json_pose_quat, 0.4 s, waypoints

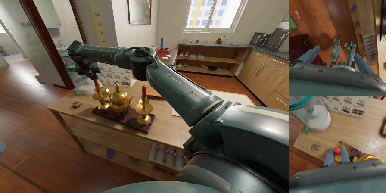R 725 -137 263, 53 -21 -82, -36 -93 0, 19. L 314 160 355, 0 0 -100, 0 -100 0, 110. Base. Head -37 36. Camera 99 -53 518, 65 -49 -59, -60 -80 0
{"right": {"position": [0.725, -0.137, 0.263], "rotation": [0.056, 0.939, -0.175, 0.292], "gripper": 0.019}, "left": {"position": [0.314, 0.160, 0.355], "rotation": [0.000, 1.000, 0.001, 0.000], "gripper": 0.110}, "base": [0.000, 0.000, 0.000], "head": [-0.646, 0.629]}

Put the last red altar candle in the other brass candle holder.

{"right": {"position": [0.725, -0.137, 0.249], "rotation": [0.053, 0.937, -0.175, 0.298], "gripper": 0.014}, "left": {"position": [0.315, 0.160, 0.356]}, "head": [-0.644, 0.629]}
